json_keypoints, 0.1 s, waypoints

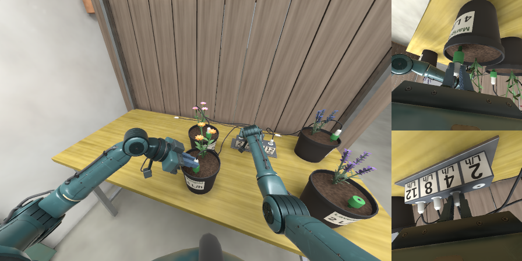R 730 -257 85, 69 -33 -64, 43 90 1, 14. L 430 42 187, 28 -71 -64, 93 36 1, 14. Base. Camera 116 8 547, 82 7 -57, 9 -100 0
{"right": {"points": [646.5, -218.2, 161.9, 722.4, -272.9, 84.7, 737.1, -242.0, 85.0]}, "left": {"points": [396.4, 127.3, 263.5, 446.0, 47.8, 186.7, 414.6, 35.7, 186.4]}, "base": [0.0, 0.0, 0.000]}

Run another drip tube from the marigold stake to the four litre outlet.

{"right": {"points": [647.8, -218.7, 149.5, 725.4, -266.6, 70.8, 734.1, -248.2, 70.9]}, "left": {"points": [397.5, 126.2, 255.2, 439.8, 45.4, 176.6, 420.8, 38.1, 176.5]}, "base": [0.2, 0.3, 0.000]}
